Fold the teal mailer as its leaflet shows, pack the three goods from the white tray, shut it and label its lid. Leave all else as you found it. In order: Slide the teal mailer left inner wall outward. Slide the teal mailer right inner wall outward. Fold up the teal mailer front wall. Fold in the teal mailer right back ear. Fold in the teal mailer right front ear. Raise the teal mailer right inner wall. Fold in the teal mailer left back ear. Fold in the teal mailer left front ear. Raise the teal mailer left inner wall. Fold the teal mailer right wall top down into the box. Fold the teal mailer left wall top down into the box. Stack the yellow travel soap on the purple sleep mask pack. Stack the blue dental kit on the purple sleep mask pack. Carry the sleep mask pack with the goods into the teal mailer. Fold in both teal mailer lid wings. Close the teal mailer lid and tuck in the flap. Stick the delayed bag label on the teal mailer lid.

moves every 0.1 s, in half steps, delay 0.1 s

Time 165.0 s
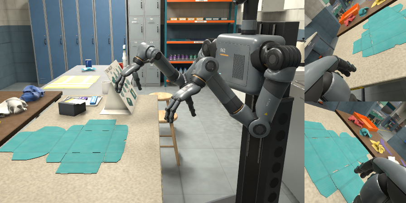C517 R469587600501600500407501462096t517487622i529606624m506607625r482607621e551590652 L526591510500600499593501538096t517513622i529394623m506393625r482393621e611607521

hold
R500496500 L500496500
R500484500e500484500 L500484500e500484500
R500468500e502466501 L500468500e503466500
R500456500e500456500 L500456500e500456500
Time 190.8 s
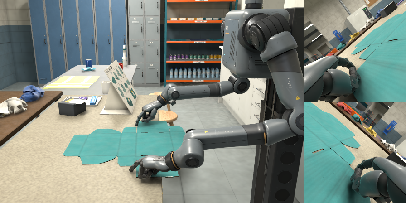C517 R493635598484599497402484487000t535578595i529607621m506540564r487537559e611580595 L490637467464592514587538468000t536424596i530390620m506460564r487462559e612574448

R499502502i500499501e489508442 Lt499502501
Re488506446 L500502500t499501502
Ri500501500 Lt499501502
hold
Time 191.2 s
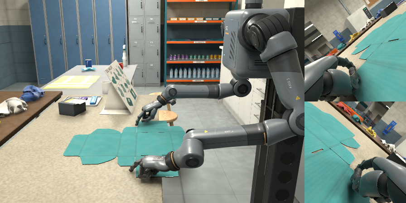C517 R493635597485599497402484487000t535578595i529607622m506540564r487537559e610581586 L490637467464592514587538468000t535424595i530390620m506460564r487462559e612574448

Lt500501501
Ri500502499
Lt500500501
R500498500i500502499 L496498502498502499500
R506482505499492502500e514496535 L487478510496508495500t500500501
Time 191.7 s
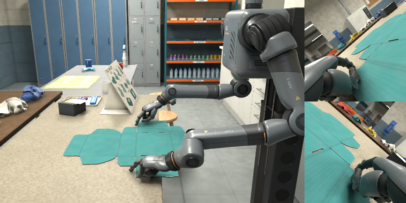C517 R494635597485599497402485487000t535578595i529608621m506540564r487537559e610581585 L490637467464592514587538468000t535424595i530390620m506460564r487462559e612575448

R518466509499482504500i500501500e530486573 L476458522496516489500t500500499
R536468512498474506500e542476587 L473454532494522485500t500499498
R549480515495468506500 L474462541493528482500
R556486515494466508500 L476468542492532481500
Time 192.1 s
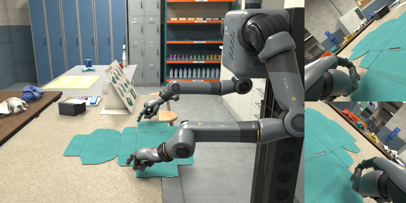C517 R499629600482598494406481473000t535578595i530610621m506540564r487537559e618576602 L486629473474596514584529455000t535423595i530390620m506460564r487462559e603575442

R558488516494466508500 L477472540490532480500
R561490516494464508500 L477472540490530480500
R561490516494464508500e533442570 L477474543492530481500
R561490519494466508500e527448553 L479472544492532481500
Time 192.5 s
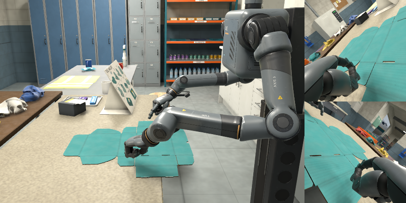C517 R510627602479597486415475453000t535578595i530610621m506540564r487537559e626567617 L482624480490599511576515437000t535423595i530390620m506460564r487462559e590573436

R561492516493468510500e524458538 L477472543492532481500
R562498507490472507500e525470516 L476476545493532480500
R568506499485480504500 L477482548493532480500
R574518488477490500500 L475492554496530479500
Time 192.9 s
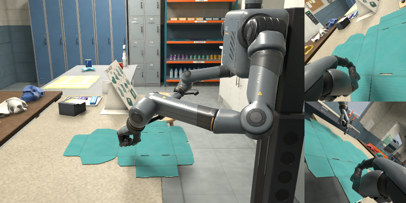C517 R526625605477594474432466435000t535578595i530610621m506540564r487537559e634557624 L477618491508600504556498418000t535423595i530390620m506460564r487462559e565568436

R578528479472498497500 L474502558499530482500
R582534474468504493500 L470514563502532481500
R582540467466508492500 L469522567503532480500
R576540459469510492500 L472526564503528482500
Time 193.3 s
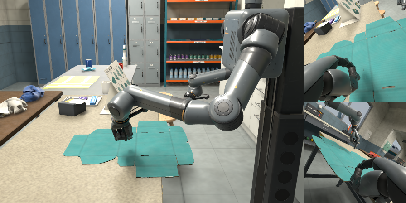C517 R544631599479587455431454444000t535578595i530610621m506540564r487537559e642557615 L471619504524597499534490406000t535423595i530390620m506460564r487462559e544564449

R569540452472508491500 L475530556504526485500
R555540441476506492500 L483532542501520488500
R537538431480506493500 L488532529500512493500
R524538418483506492500 L493534512
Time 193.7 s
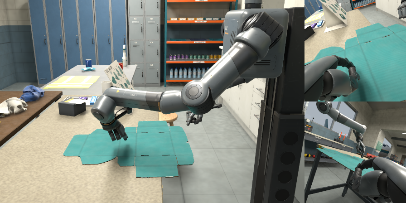C517 R557640586480577439425448459000t535578595i530610621m506540564r487537559e645559605 L467625516534594495515489402000t535423595i530390620m506460564r487462559e531557466

R515538411486504495500 L498534503501500498500
R509536409488504496500 L501522498500500500500
R503536410489504494500e488520466
R488532413492502494500e482522471
